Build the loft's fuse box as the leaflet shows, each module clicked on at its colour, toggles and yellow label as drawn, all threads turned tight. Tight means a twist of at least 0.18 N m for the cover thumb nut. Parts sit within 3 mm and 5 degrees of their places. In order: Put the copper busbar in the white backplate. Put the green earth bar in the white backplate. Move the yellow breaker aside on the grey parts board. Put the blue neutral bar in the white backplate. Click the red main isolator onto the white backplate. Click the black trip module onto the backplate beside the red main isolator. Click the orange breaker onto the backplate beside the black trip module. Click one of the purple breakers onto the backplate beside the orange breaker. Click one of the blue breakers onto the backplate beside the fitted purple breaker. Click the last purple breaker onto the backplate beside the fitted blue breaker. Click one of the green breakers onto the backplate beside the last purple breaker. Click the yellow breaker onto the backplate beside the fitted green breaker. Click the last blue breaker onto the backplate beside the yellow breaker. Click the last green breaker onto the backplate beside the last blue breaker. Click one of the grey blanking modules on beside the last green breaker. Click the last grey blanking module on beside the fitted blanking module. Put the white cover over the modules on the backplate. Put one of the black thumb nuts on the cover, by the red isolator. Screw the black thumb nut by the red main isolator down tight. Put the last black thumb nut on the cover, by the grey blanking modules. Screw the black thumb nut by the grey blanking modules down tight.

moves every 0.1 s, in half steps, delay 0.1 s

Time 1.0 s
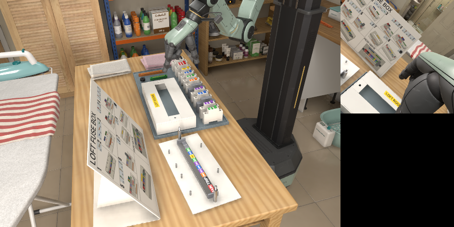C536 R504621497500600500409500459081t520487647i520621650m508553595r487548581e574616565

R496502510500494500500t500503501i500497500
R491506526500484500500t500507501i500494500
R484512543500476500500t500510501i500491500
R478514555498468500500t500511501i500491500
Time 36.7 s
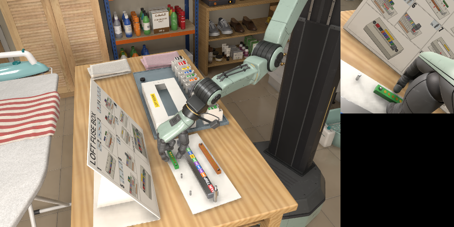C536 R494675429495600499404495472012t520534648i521578650m508552589r487548579e587619502

R506432536t500489500i499511500
R507434564500500498500t500489500i499511500
R510450586500502496500t500492500i499508500
R510468598502502496500
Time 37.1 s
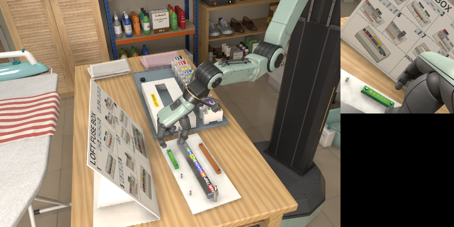C536 R495662437495600499404495472028t520524648i520589650m508552590r487548579e589622507

R511484604502500496500
R511492606502500496500
R513496606504500496500
R513498606504500496500
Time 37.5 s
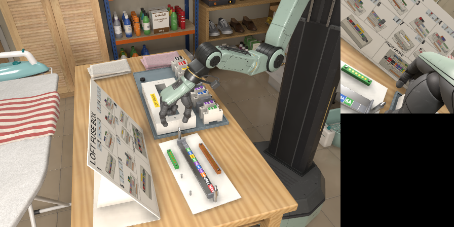C536 R498657456497600499404497473034t519519648i519593650m508552590r487548579e594629518

R513498604502500496500
R511498606502500496500
R511498606502502496500
R513500606502502496500
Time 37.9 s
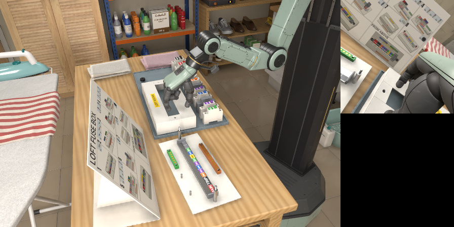C536 R501656481499600500404499473034t519519648i519593650m508552590r487548579e600633529

R511498606502500496500
R511498606502500496500
R511498604
R513498604504502496500
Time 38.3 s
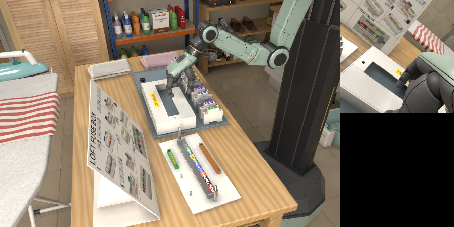C536 R503655502501600500404501473034t519519648i519593650m508552590r487548579e606635536

R513498604
R511498604502500496500
R511498604502500496500
R511498604
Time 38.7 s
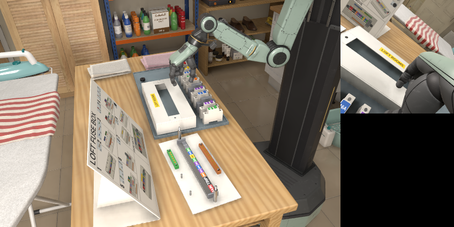C536 R507655527504600500404503473034t519519648i519593650m508552590r487548579e609636542

R511498604
R513496604502502496500
R511496602
R510498598504500496500
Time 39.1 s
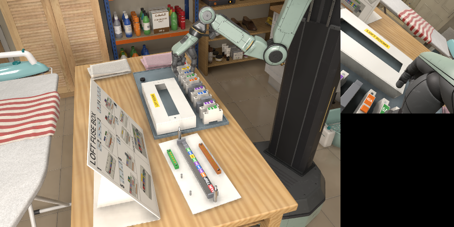C536 R509654547505600501404505474034t519519648i519593650m508552590r487548579e609636547

R508498578
R506498554502500498500
R503498528
hold
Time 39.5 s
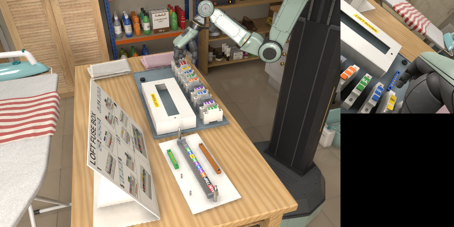C536 R512654568507600501404507474034t519519648i519593650m508552590r487548579e606635551

hold
hold
R500520500
R500538500500502500500
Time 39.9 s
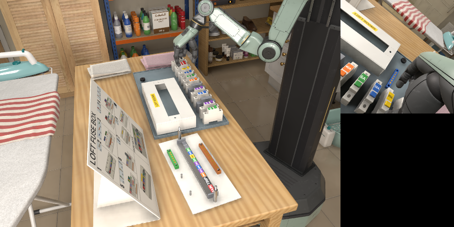C536 R512654569507600502404508474034t519519648i519593650m508552590r487548579e606634552

R500540500
R500530500
R500518500
hold
